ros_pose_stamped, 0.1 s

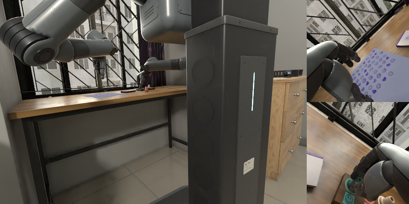R 744 -124 803, 21 9 -97, 97 12 22, 8, tips 17 32 123, 24 53 124, 6 60 125, -14 42 56. L 556 199 895, 31 -3 -95, -94 11 -31, 80, tips 17 2 123, 28 -95 125, 6 -95 124, -13 -41 67. Base. Camera -351 365 854, 86 -48 -16, -49 -87 -5
right_pose: {position: {x: 0.7442, y: -0.1241, z: 0.8025}, orientation: {x: 0.654, y: 0.748, z: 0.104, w: 0.048}}
right_gripper: {position: 0.0079}
right_thumb: {thumb_x: 0.0167, thumb_y: 0.0320, thumb_z: 0.1233}
right_index: {index_x: 0.0240, index_y: 0.0528, index_z: 0.1239}
right_middle: {middle_x: 0.0056, middle_y: 0.0601, middle_z: 0.1247}
right_ring: {ring_x: -0.0135, ring_y: 0.0424, ring_z: 0.0564}
left_pose: {position: {x: 0.5558, y: 0.1992, z: 0.8952}, orientation: {x: -0.657, y: 0.737, z: -0.117, w: 0.108}}
left_gripper: {position: 0.0803}
left_thumb: {thumb_x: 0.0171, thumb_y: 0.0017, thumb_z: 0.1231}
left_index: {index_x: 0.0280, index_y: -0.0950, index_z: 0.1246}
left_middle: {middle_x: 0.0056, middle_y: -0.0952, middle_z: 0.1240}
left_ring: {ring_x: -0.0131, ring_y: -0.0407, ring_z: 0.0669}
base: {forward: 0.0000, left: 0.0000, turn_left: 0.000}

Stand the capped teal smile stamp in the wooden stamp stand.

right_pose: {position: {x: 0.7442, y: -0.1243, z: 0.8024}, orientation: {x: 0.654, y: 0.748, z: 0.104, w: 0.048}}
right_gripper: {position: 0.0099}
right_thumb: {thumb_x: 0.0167, thumb_y: 0.0310, thumb_z: 0.1233}
right_index: {index_x: 0.0240, index_y: 0.0547, index_z: 0.1239}
right_middle: {middle_x: 0.0056, middle_y: 0.0620, middle_z: 0.1247}
right_ring: {ring_x: -0.0134, ring_y: 0.0424, ring_z: 0.0563}
left_pose: {position: {x: 0.5557, y: 0.1991, z: 0.8953}, orientation: {x: -0.657, y: 0.737, z: -0.117, w: 0.108}}
left_gripper: {position: 0.0807}
left_thumb: {thumb_x: 0.0170, thumb_y: 0.0023, thumb_z: 0.1230}
left_index: {index_x: 0.0283, index_y: -0.0946, index_z: 0.1246}
left_middle: {middle_x: 0.0056, middle_y: -0.0954, middle_z: 0.1240}
left_ring: {ring_x: -0.0132, ring_y: -0.0406, ring_z: 0.0662}
